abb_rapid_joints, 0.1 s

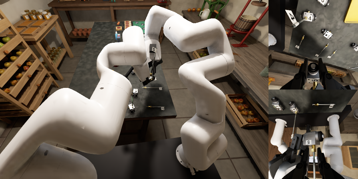R joints 25 30 -21 65 29 138 21, 431 -162 250, -80 12 -59, -14 -99 -2, 20. L joints 120 45 -98 96 55 82 129, 399 -117 212, 8 -23 -97, 94 34 0, 26. Camera -26 -10 661, 63 -8 -77, -13 -99 0
T_ROB_R: MoveAbsJ [25.0,30.0,-20.8,65.1,28.6,138.1,21.4], vmax, fine, tool0;
T_ROB_R: g_MoveTo 20.4;
T_ROB_L: MoveAbsJ [119.8,45.2,-97.9,96.4,55.4,82.3,129.2], vmax, fine, tool0;
T_ROB_L: g_MoveTo 26.2;

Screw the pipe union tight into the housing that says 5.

T_ROB_R: MoveAbsJ [24.4,24.3,-23.7,75.1,34.3,132.3,27.8], vmax, fine, tool0;
T_ROB_R: g_MoveTo 0.4;
T_ROB_L: MoveAbsJ [120.0,45.1,-98.2,96.5,55.5,82.2,129.1], vmax, fine, tool0;
T_ROB_L: g_MoveTo 0.0;
